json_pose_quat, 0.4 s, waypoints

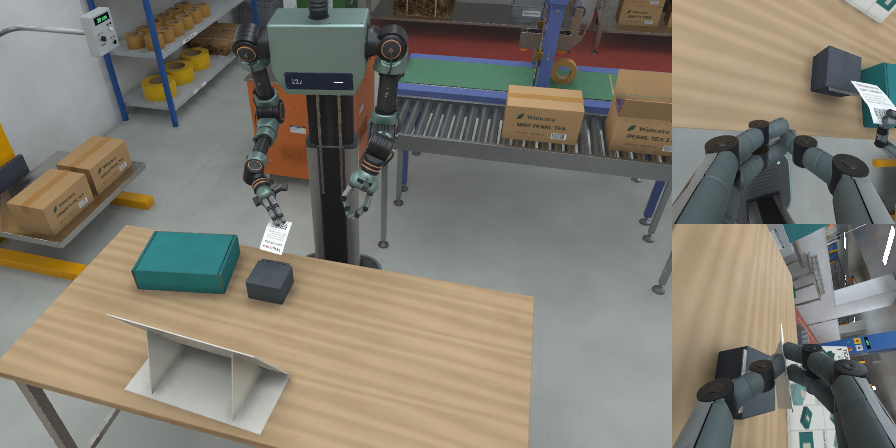R 463 -98 182, 80 53 -28, 37 -7 93, 0, tips 0 -6 144, 12 6 146, -12 8 146. L 466 135 233, 32 -37 -87, -11 -93 36, 0, tips 0 5 144, 12 -4 146, -12 -4 146. Base. Camera 1857 298 1297, -78 -12 -62, -12 99 -4
{"right": {"position": [0.463, -0.098, 0.182], "rotation": [0.210, 0.468, 0.650, 0.561], "gripper": 0.000, "thumb": [0.000, -0.006, 0.144], "index": [0.012, 0.006, 0.146], "middle": [-0.012, 0.008, 0.146]}, "left": {"position": [0.466, 0.135, 0.233], "rotation": [0.189, 0.967, -0.024, 0.170], "gripper": 0.000, "thumb": [0.000, 0.005, 0.144], "index": [0.012, -0.004, 0.146], "middle": [-0.012, -0.004, 0.146]}, "base": [0.000, 0.000, 0.000]}

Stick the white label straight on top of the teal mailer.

{"right": {"position": [0.459, -0.097, 0.207], "rotation": [0.210, 0.467, 0.649, 0.563], "thumb": [0.000, 0.006, 0.137], "index": [0.012, -0.005, 0.141], "middle": [-0.012, 0.000, 0.142]}, "left": {"position": [0.467, 0.135, 0.233], "thumb": [0.000, 0.003, 0.144], "index": [0.012, -0.002, 0.146], "middle": [-0.012, -0.002, 0.145]}}
